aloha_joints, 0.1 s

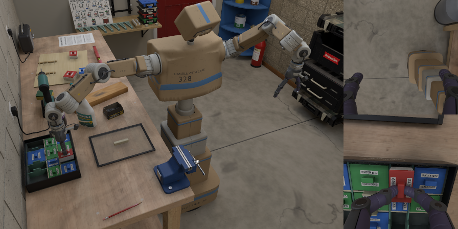R joints -44 120 -21 45 -39 60 84, 249 -763 972, 0 -1 -100, 100 1 0, 5, tips 0 -11 145, 0 11 146. L joints 142 20 -145 68 -84 54 -153, 440 356 1148, 0 0 -100, 0 -100 0, 126, tips 0 75 146, 0 -74 147. Torso joints 501. Base. Camera 1299 -693 1965, -70 33 -63, 40 92 2
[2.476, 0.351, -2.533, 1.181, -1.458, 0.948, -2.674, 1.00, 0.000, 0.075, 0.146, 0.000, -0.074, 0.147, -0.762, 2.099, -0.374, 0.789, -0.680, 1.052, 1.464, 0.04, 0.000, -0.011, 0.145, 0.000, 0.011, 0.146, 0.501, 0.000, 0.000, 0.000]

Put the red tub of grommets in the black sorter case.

[2.475, 0.350, -2.533, 1.181, -1.458, 0.948, -2.675, 1.00, 0.000, 0.075, 0.146, 0.000, -0.074, 0.147, -0.813, 2.068, -0.325, 0.796, -0.648, 1.008, 1.490, 0.00, 0.000, 0.011, 0.133, 0.000, -0.020, 0.128, 0.501, 0.000, 0.000, 0.000]
